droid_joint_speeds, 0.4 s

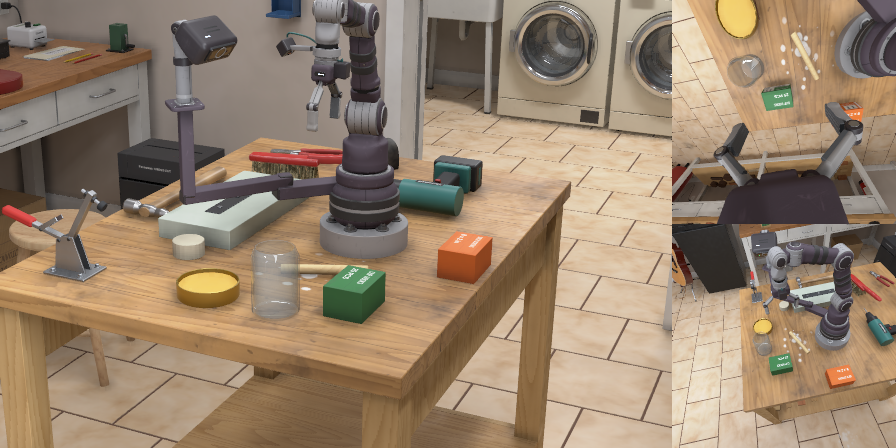R joints 36 7 -4 75 -9 95 -81, 187 -149 1137, 1 -4 -100, -76 65 -4, 92. Camera 1873 -749 1629, -88 32 -35, 34 94 1

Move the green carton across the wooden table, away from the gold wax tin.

[-1.55, -0.05, -1.79, 0.32, -0.80, -0.42, 0.33, 0.00]
